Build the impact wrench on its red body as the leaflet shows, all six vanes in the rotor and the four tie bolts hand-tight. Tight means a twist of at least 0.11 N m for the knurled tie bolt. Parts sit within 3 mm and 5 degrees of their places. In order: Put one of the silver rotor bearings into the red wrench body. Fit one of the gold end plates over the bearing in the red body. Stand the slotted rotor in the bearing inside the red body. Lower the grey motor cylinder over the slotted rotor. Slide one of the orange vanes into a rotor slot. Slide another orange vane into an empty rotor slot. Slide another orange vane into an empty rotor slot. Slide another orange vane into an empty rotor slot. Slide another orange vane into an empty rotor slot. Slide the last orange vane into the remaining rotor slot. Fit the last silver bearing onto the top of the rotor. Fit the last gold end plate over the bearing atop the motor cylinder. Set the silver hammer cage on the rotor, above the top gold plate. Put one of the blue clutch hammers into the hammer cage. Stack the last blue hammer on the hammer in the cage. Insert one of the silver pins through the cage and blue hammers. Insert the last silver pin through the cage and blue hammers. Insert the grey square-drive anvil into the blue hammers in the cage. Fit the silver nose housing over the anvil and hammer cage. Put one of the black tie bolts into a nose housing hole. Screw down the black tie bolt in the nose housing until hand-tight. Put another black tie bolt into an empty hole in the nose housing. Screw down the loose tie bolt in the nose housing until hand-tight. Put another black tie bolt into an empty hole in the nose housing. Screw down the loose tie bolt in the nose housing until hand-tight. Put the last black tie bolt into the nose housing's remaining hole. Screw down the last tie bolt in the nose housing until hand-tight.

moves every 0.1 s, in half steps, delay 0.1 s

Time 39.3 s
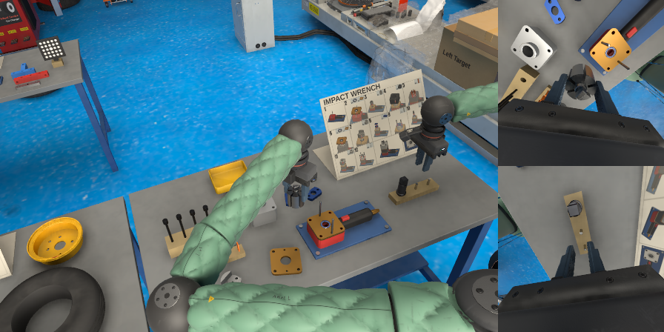C542 R620728489500600500464500593024e745670508 L519713450499600500578501438049e453673344

L590492488e514512556
L563508492501500497500e513516540
L533524495e506518517
L511548495
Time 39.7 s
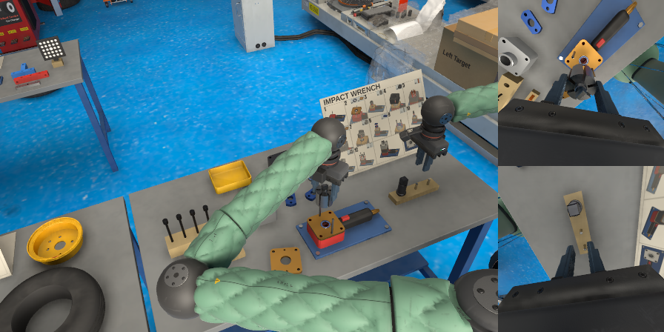C542 R621728489500600500464500593024e745670508 L537712448500600500578501438049e456675354

L503562496
L499566498
L499558498
L501530497
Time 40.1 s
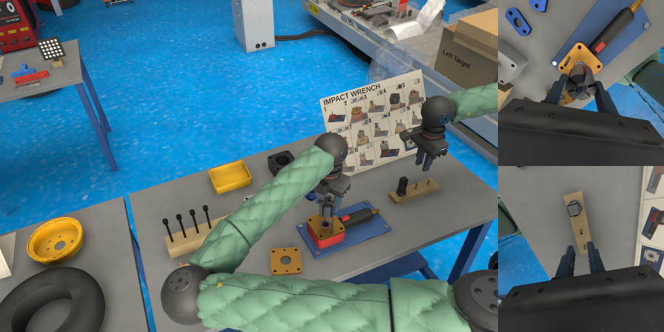C542 R620728489500600500464500593024e745671508 L539725448500600500578500438049e456681353

hold
hold
hold
L499494498
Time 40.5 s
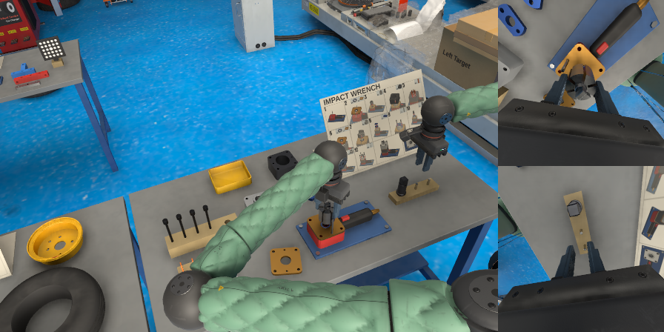C542 R621728489500600500464500593024e745671508 L539730448500600501578500438049e457683352

hold
L499496498
L496496497
hold
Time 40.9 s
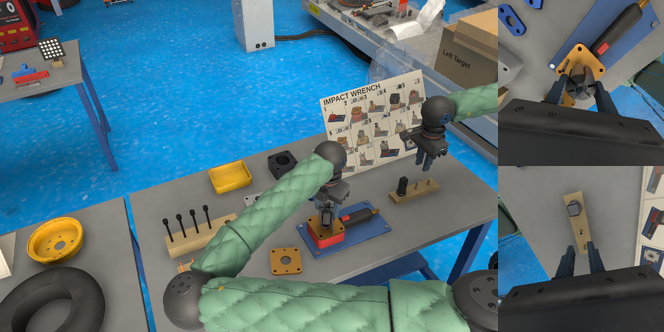C542 R621728489500600500464500593024e745671508 L538730448500600500578500438049e457684352

L499494498
hold
hold
L501500497
L500506496499500503500
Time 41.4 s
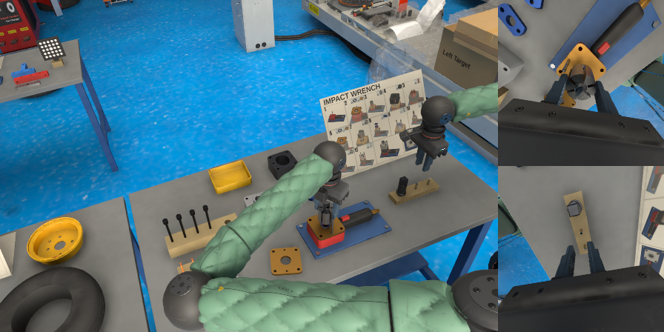C542 R621728489500600500464500593024e745671508 L538731448500600501578500438049e457684352

L500508496
L501506497
L501506497
L501506497
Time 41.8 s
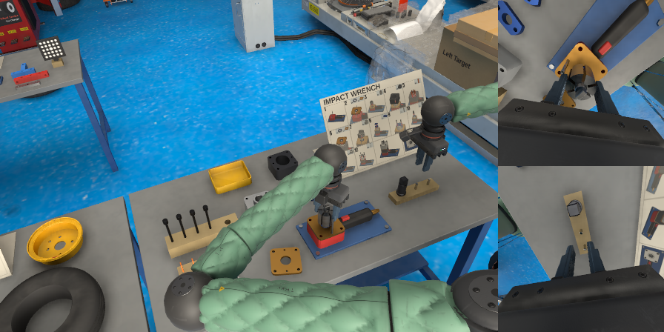C542 R621728489500600500464500593024e745671508 L538733448499600500578501438049e457685352

L501506497
L499506498
L499506498
L499504498
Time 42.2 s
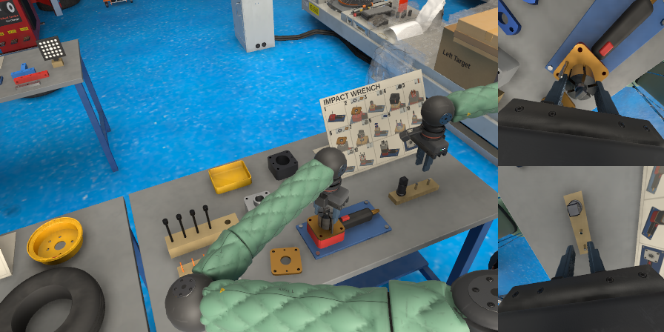C542 R621728489500600500464500593024e745671508 L538736448499600500578501438049e457686352

L501500497
hold
hold
L501500497500500500516
hold
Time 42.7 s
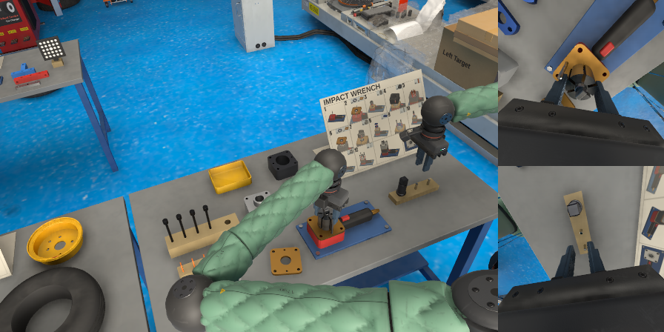C542 R621728489500600500464500593024e745671508 L538737448499600500578501438049e457687352

hold
hold
L499484498
L499462498
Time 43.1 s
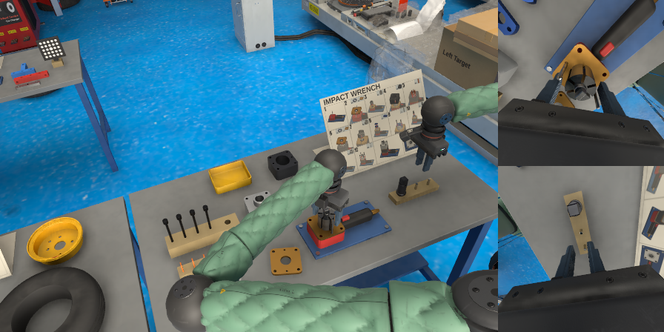C542 R621728489500600500464500593024e745671508 L538737448499600500578500438065e457687352

L500444500e496474511
L499442503500502500500e498472514
L494450516500504500504e501480520
L487462537500508500500e504484531
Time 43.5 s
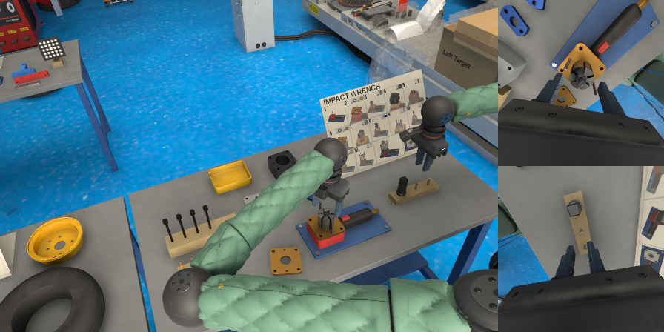C542 R621728489500600500464500593024e745670508 L538727449499600500578501437065e457682353

L477478562500512500509
L469490579500514500500
L466500590500516500506
L465506593500518500500
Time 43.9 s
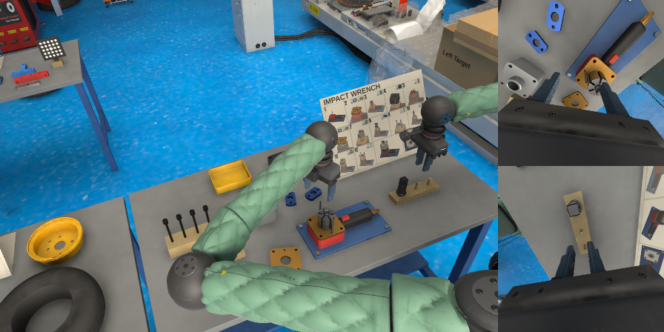C542 R621728489500600500464500593024e745671508 L533723463500600500572500430081e458679361

L467512592502518499506
L466516594503518501500e525502561
L463518593503516501505
L464518595501516502500
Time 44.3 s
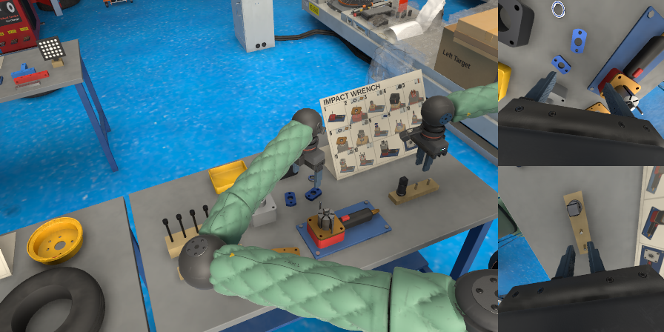C542 R621728489500600500464500593024e745671508 L525727483500600500562500421092e462680372

L465522593501518502506
L466524594503518501500
L465526593502518499506e540506569
L466526590502516499500e544504572
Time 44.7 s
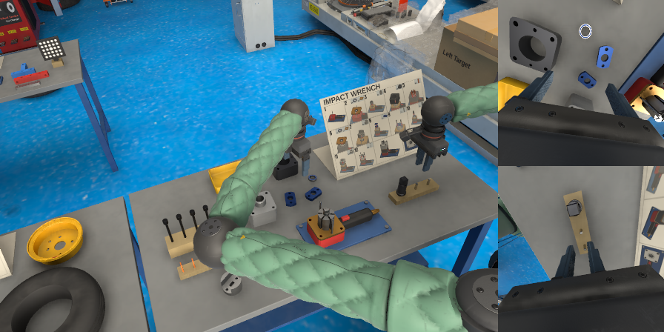C542 R621729489500600500464500593024e745670508 L518732504500600499552499414104e469680385

L466528590503516501505e547508570
L467534587503516501500e552514570
L472536571503514501500e548512563
L481536547501510502500
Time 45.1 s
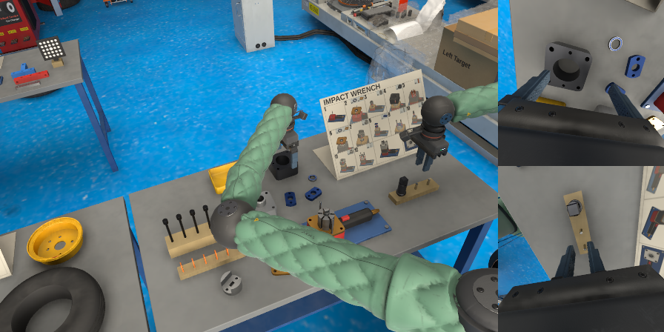C542 R621729489500600500464500593024e745670508 L511738523501600499541499409108e477681399

L488526526
L495512509
L497500499503500501500
hold
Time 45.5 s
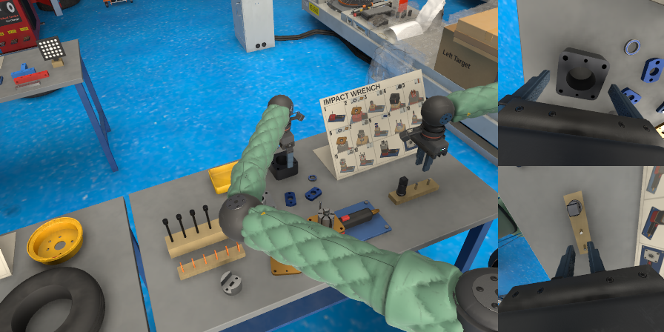C542 R621728489500600500464500593024e745670508 L509743528500600499538499407108e482682404

hold
hold
L499514498
L499530498
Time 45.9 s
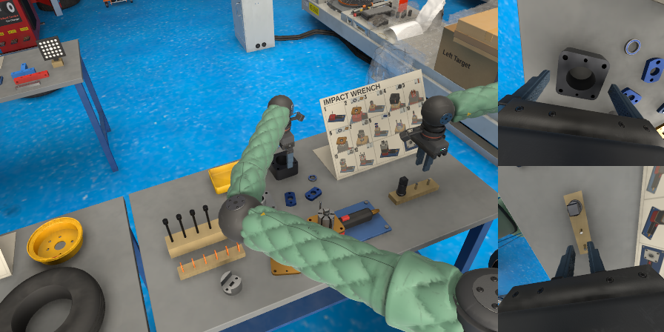C542 R621728489500600500464500593024e745670508 L509744528500600500538500407108e481682404

L499540498
L499536498
L500528496
L500518496
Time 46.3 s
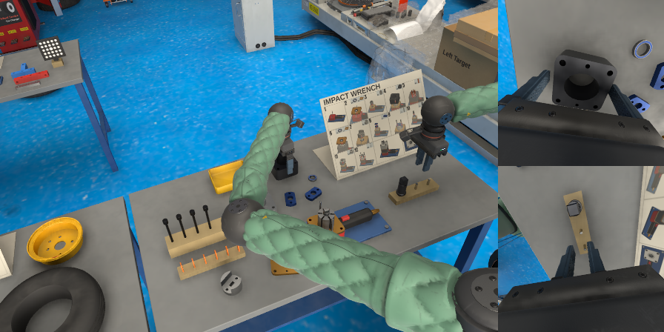C542 R621728489500600500464500593024e745670508 L509752528500600500538500407108e483686404

hold
L499498498
L499496498500500500471
hold
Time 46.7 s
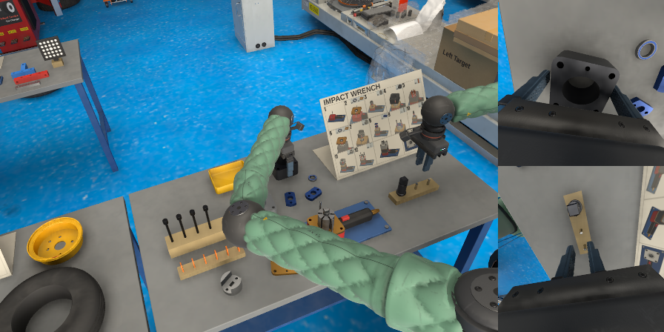C542 R621728489500600500464500593024e745670508 L509754528500600500538500407108e483688404

hold
hold
L500494496
L500472496502498499500
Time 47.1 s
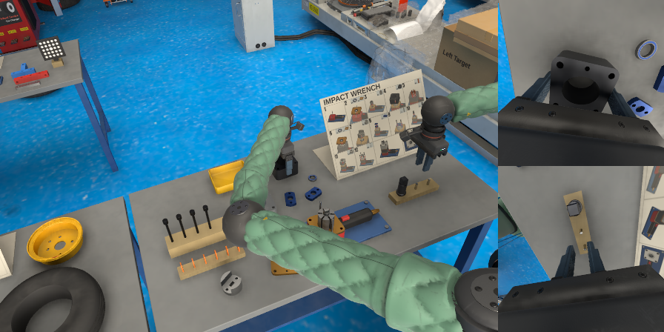C542 R621728489500600500464500593024e745670508 L509754528500600500538500407092e483688404

L502444490502496499500
L508414474500488500500e488466499
L515398457500478500500
L521406443500470500500
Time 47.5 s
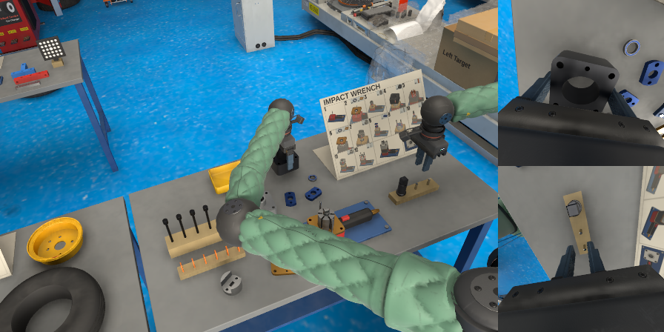C542 R620729489500600500464500593024e745670508 L510743525500600500544500410092e480684402

L523422433500466500500
L525442428500462500500
L524452431499462498500e478494468
L524462431499462498500e480498468
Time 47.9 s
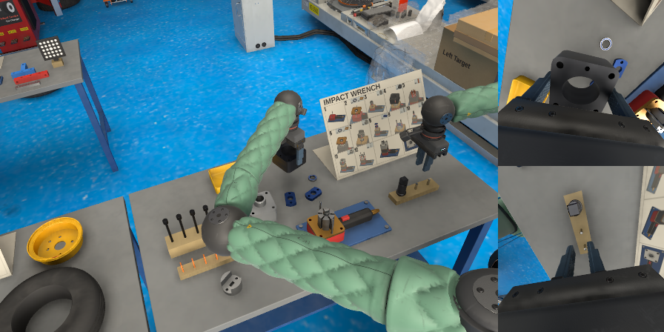C542 R621728489500600500464500593024e745670508 L515729511499600501565501424092e473679393

L525464428499462498500e481504465
L527470427500462500500e482502467
L525472428500462500500
L525476428500460500500
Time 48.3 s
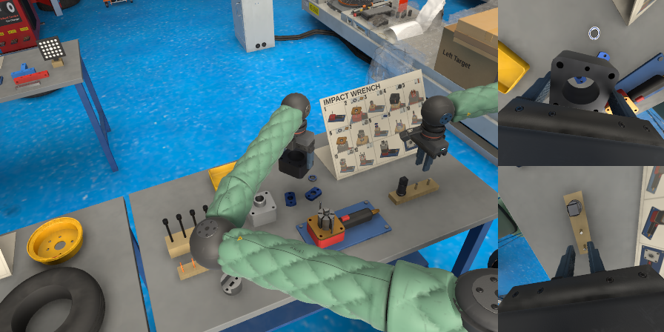C542 R621728489500600500464500593024e745670508 L520723497500600501584501445092e467679383

L525478428499462498500
L525482428499462498500
L525482428499462498500
L525480428500462500500e489506468
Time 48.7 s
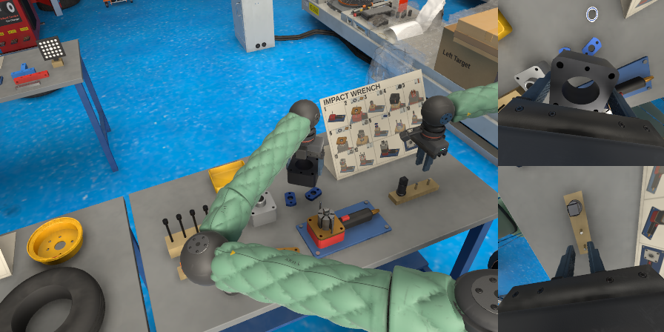C542 R621728489500600500464500593024e745671508 L525720482500600500596500471092e463680374

L525480428500462500500e490504469
L527482427499462498500e489502468
L525486428499462498500e489504468
L525486428500460500500e489502468
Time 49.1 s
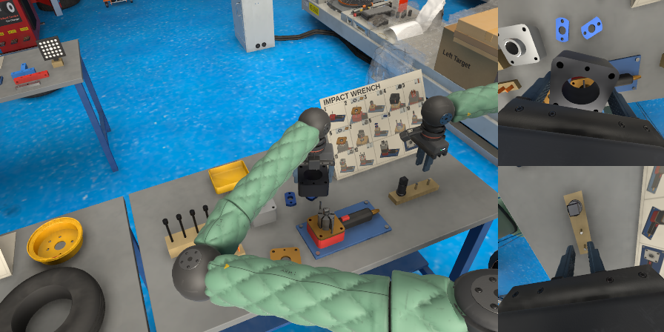C542 R621728489500600500464500593024e745670508 L531718468500600500600500498092e460680366

L524490431500462500500
L525492432499464498500
L523498438499468498500
L518506449500474500500
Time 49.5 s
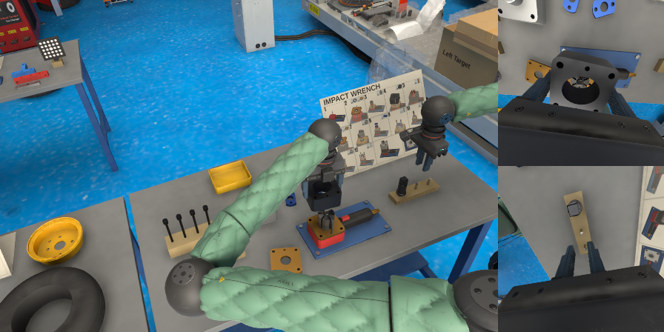C542 R621728489500600500464500593024e745671508 L536717454500600500597500526092e457681358

L512510465500482500500
L507506481
hold
hold
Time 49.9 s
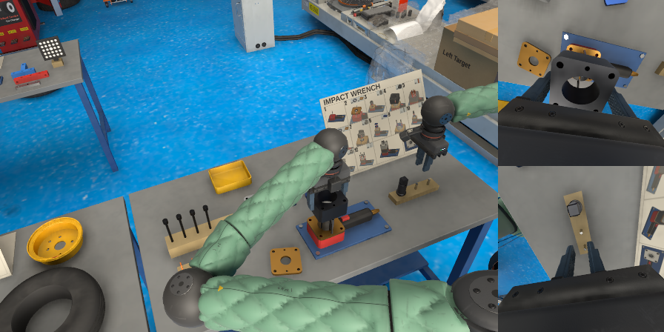C542 R620728489500600500464500593024e745671508 L538720448500600500593500536092e457683353

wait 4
L501492497
hold
hold
L501502497
L501512497498498501500
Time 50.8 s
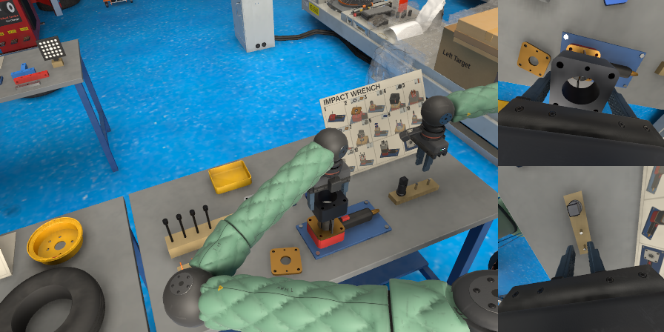C542 R621728489500600500464500593024e745671508 L538720448500600500593500536092e457683353

L499514498
L500512500499500498500
L501512497
L500516496
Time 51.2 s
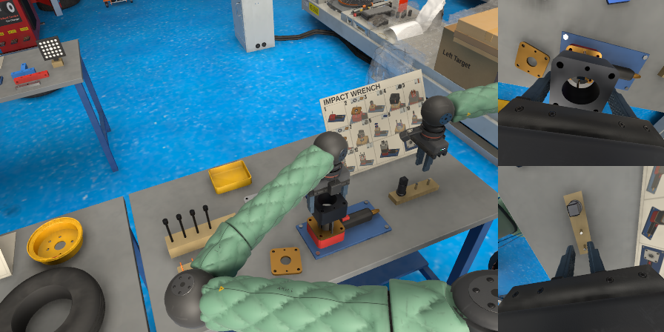C542 R621728489500600500464500593024e745671508 L538723448500600500593500536092e457685353

L500514496
L501514497
L501522497
L501534497
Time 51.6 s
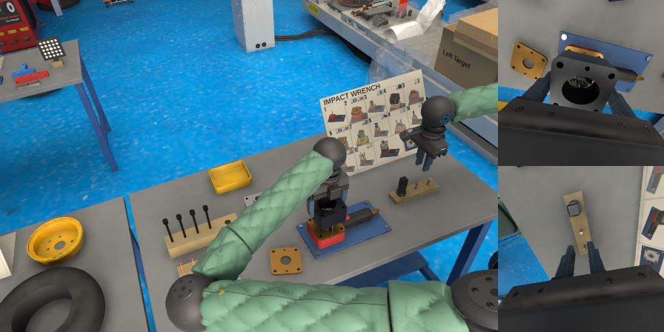C542 R621728489500600500464500593024e745671508 L538728448500600500593500536092e457687352

L501538497e504516498
L501534497e504514500
L501524497e505514502
L501512497e504510503
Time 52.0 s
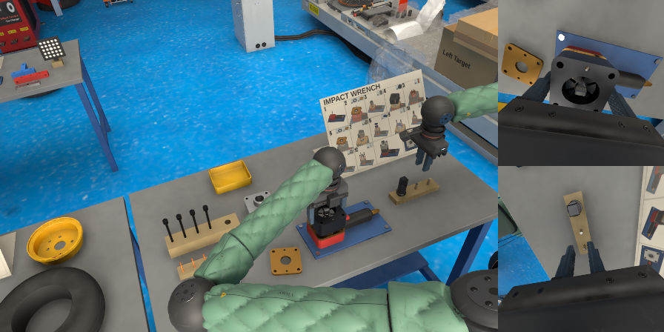C542 R620728489500600500464500593024e745670508 L538737448500600499593500536092e458690351

L501502497e502504504
hold
L501494497500500500500
hold
L501498497500500500515
hold
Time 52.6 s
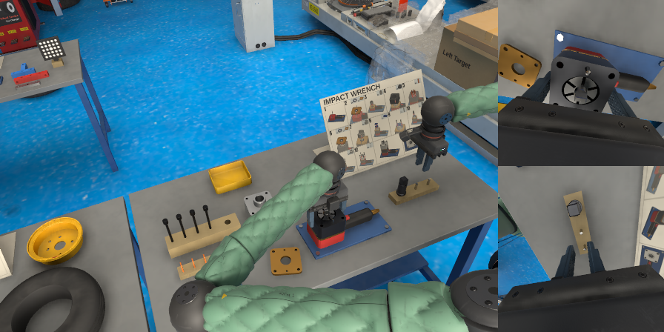C542 R620728489500600500464500593024e745670508 L538739448500600500593500536092e458691351

hold
hold
L499494498
L499472498
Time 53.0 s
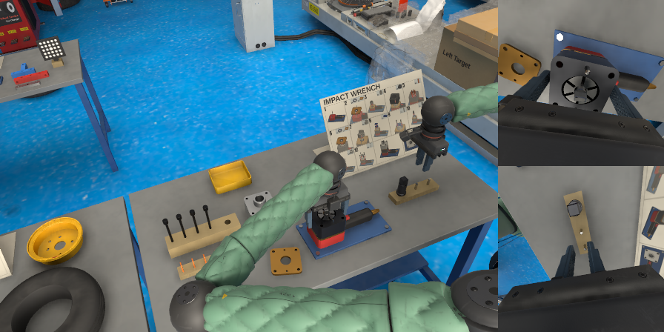C542 R621728489500600500464500593024e745670508 L538739448500600500593500536107e458691351

L498446496
L496428495
L488426494500500500490
L470442492
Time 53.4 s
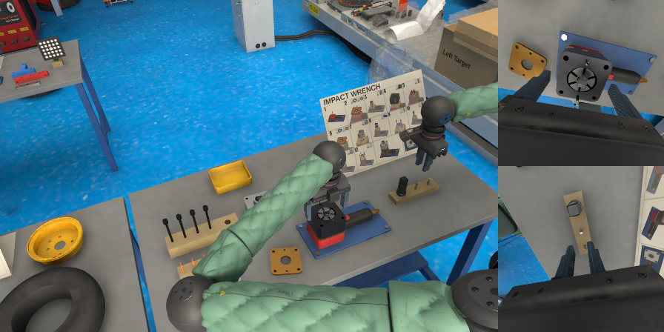C542 R621728489500600500464500593024e745670508 L537728448500600500593500536107e457687352

L446462489500500500475
L418484482e486480443
L401502479500500500486e485484427
L394518478e489492426
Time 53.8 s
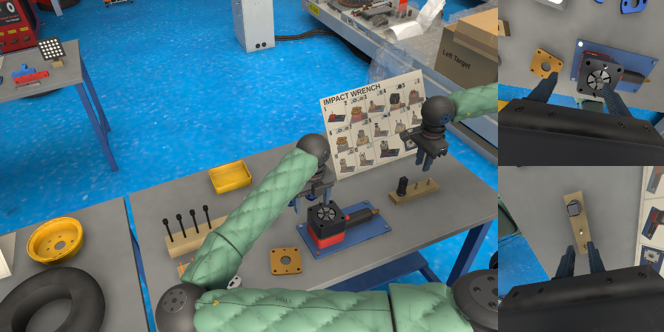C542 R621728489500600500464500593024e745670508 L524722445500600500593500536072e455682344

L396526477500500500486e491498427
L394532478e495498434
L399534480500500500486e497498444
L399538480e499502447
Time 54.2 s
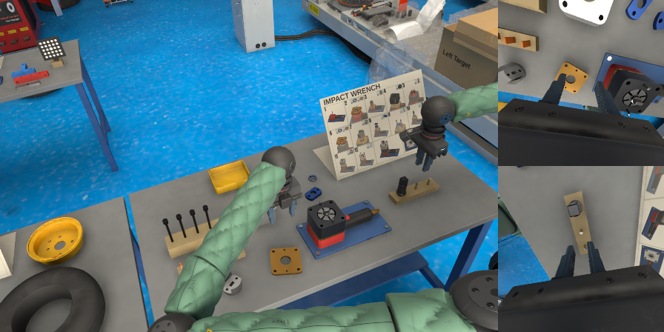C542 R620728489500600500464500593024e745670508 L502728441501600500593500536044e452680327

L399540480501500502486e501502455
L399538480e501502462
L405538482501500502492e501502466
L421530485
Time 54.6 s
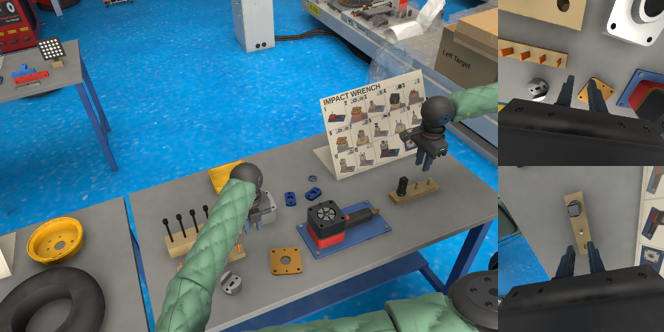C542 R620728489500600500464500593024e745671508 L480737437500600500593500536018e452679315

L438524488
L468510493
L490502498
hold
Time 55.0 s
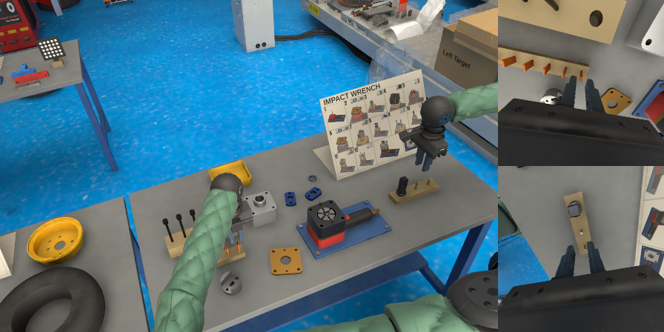C542 R620728489500600500464500593024e745671508 L469742435500600500593500536018e453679310

hold
hold
hold
L504496500
hold
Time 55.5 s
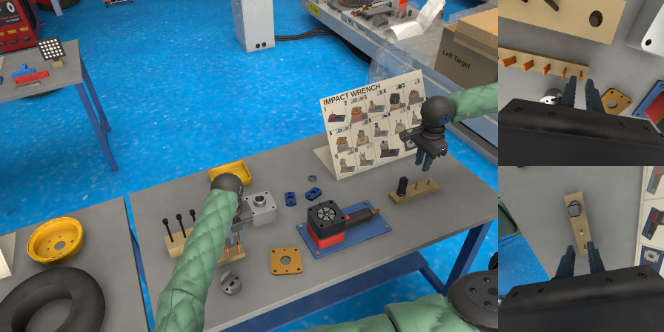C542 R620728489500600500464500593024e745670508 L469742435500600500593500536018e453679310

hold
hold
L500510500500498500500
L500524500
L502526499
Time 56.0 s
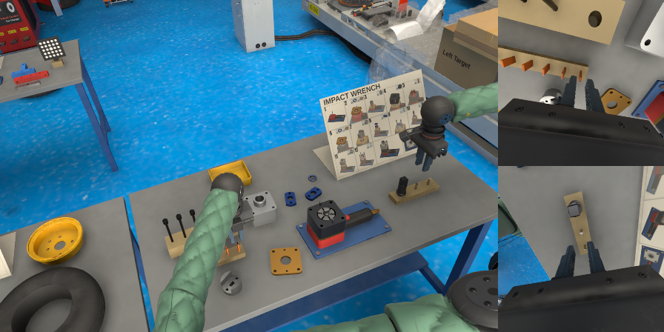C542 R620728489500600500464500593024e745670508 L469743435500600500593500536018e453680310

L502516499
L502506499
hold
hold
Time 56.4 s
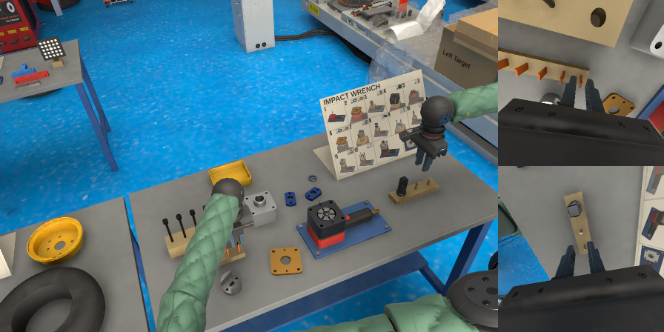C542 R620728489500600500464500593024e745670508 L469747435500600500593500537018e453681310

L502496499502500499482
hold
hold
hold
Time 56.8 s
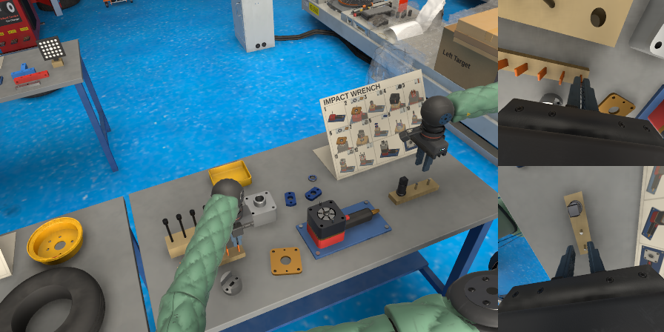C542 R620728489500600500464500593024e745670508 L469747435501600500593499537003e453681310

L504492498
L504472498
L503452501
L510444502
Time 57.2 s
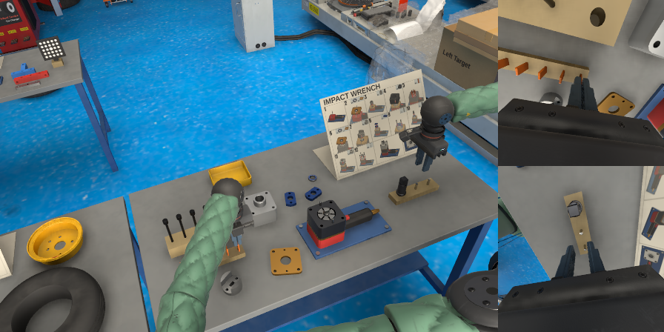C542 R620728489500600500464500593024e745671508 L469746435501600500593499537002e453681310

L521448503
L546452509e497490535
L571448519
L592448525
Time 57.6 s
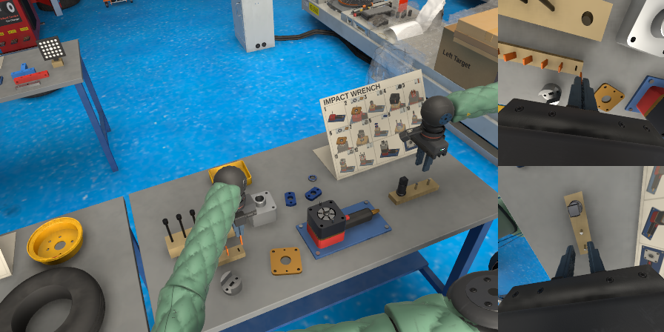C542 R620728489500600500464500593024e745670508 L474735436501600500593499537002e452678311

L598454524
L601456525
L603456526
L605458525e505502584
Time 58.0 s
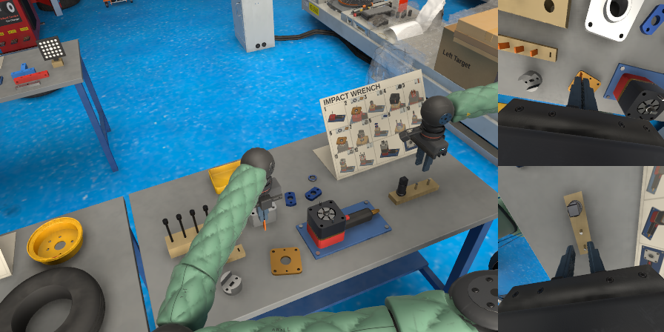C542 R620728489500600500464500593024e745670508 L493725442500600500593500537002e452678322

L605458525
L603462526
L606464527
L601472525
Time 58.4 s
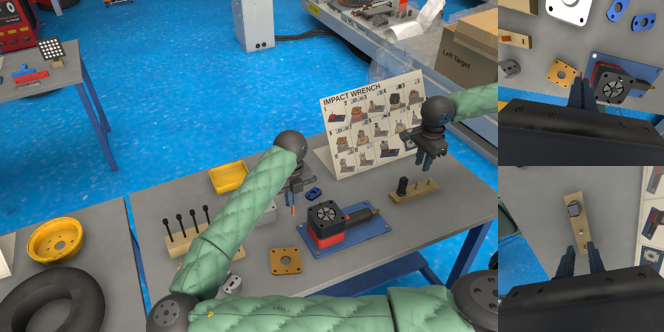C542 R620728489500600500464500593024e745670508 L518716448500600500593500537002e454678343

L593482522
L570498515e515506564
L542508509e514508542
L519508502
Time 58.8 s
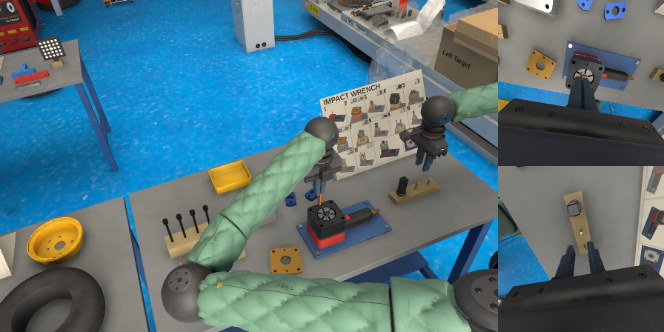C542 R621728489500600500464500593024e745671508 L534714453500600500593500537002e457679355

hold
hold
hold
hold
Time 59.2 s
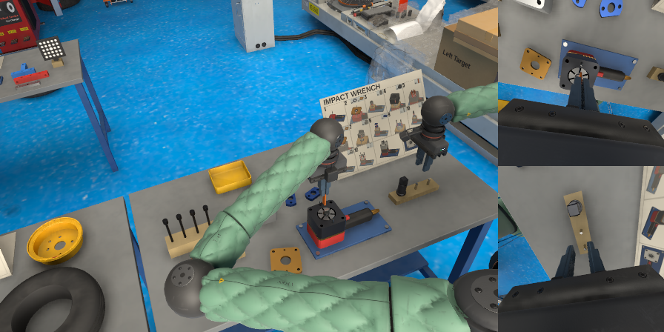C542 R621728489500600500464500593024e745670508 L536715453500600500593499537002e457680357

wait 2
L498498496
hold
L498498496
hold
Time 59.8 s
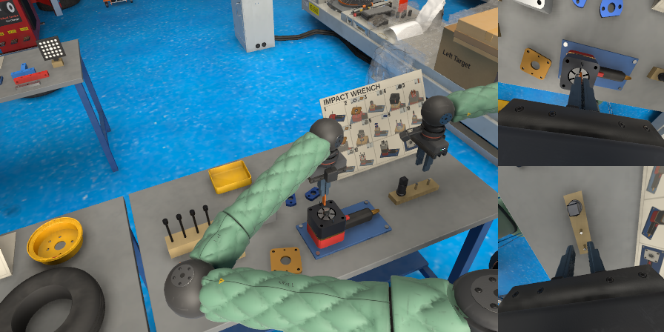C542 R621728489500600500464500593024e745670508 L536716453500600500593500537002e457680357

hold
L498508496
L498518496498502501500
L501524497
L501522497500500500500
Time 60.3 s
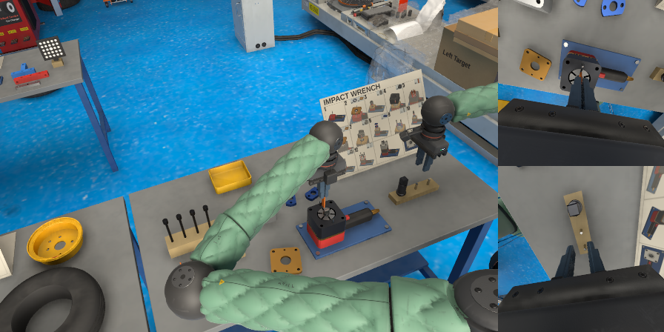C542 R621728489500600500464500593024e745670508 L536718453500600499593500536002e457681356

L499520498
L499516498
L501522497
L501530497
